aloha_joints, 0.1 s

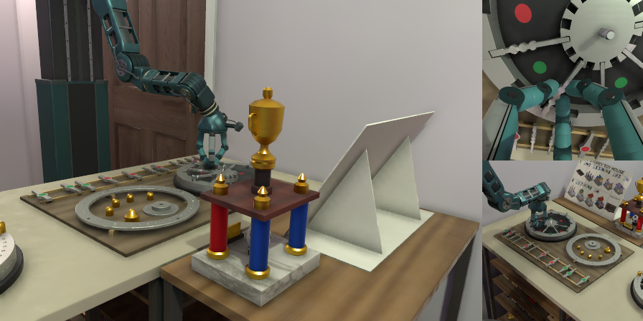R joints -1 19 69 38 -75 106, 512 70 58, 0 0 -100, -35 -94 0, 9, tips 0 -14 153, 11 6 153, -11 6 152. Torso joints 786. Base. Camera 1260 -828 353, -56 79 -24, 81 59 5
[-0.013, 0.336, 1.212, 0.664, -1.314, 1.845, 0.06, 0.000, -0.014, 0.153, 0.011, 0.006, 0.153, -0.011, 0.006, 0.152, 0.786, 0.000, 0.000, 0.000]

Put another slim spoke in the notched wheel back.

[-0.007, 0.335, 1.211, 0.675, -1.312, 1.842, 0.00, 0.000, -0.009, 0.151, 0.009, 0.003, 0.152, -0.009, 0.004, 0.152, 0.786, 0.000, 0.000, 0.000]
